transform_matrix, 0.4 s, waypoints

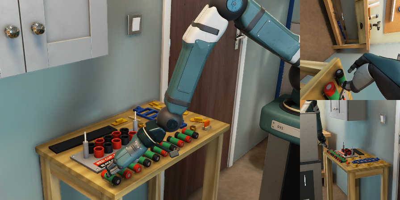R 486 -382 44, -2 -62 -79, 100 0 -2, 19, tips 15 23 125, 15 70 125, 6 44 74. Base. Camera 1113 300 628, -70 -61 -35, -66 75 2
matrix: -0.012 1.000 -0.017 0.486 0.786 -0.001 -0.618 -0.382 -0.618 -0.021 -0.786 0.044; gripper: 0.019; thumb: 0.015 0.023 0.125; index: 0.015 0.070 0.125; middle: 0.006 0.044 0.074
base: 0.000 0.000 0.000

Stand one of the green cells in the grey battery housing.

matrix: -0.008 1.000 -0.011 0.487 0.789 -0.001 -0.615 -0.381 -0.615 -0.013 -0.788 0.027; gripper: 0.020; index: 0.015 0.071 0.125
